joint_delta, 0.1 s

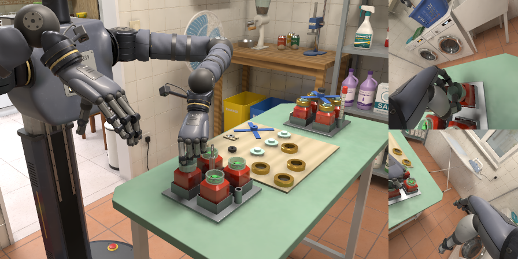R joints 78 59 -48 120 -103 91 -145, 489 -225 287, 1 0 -100, 94 34 0, 96, tips 15 -12 123, 21 106 124, 4 106 125, -13 107 122, -28 104 102. L joints 84 41 -93 112 81 -49 4, 478 41 101, 0 0 -100, -39 92 0, 10, tips 18 -29 107, 18 -63 108, 7 -45 63, -10 -43 56, -22 -42 51. Torso joints 689. Base. Camera 990 -634 557, -54 74 -39, 81 59 -1

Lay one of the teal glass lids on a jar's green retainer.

L501500501500501498500504t500503501i500496500m500500500r500500500l500500500 B500500500
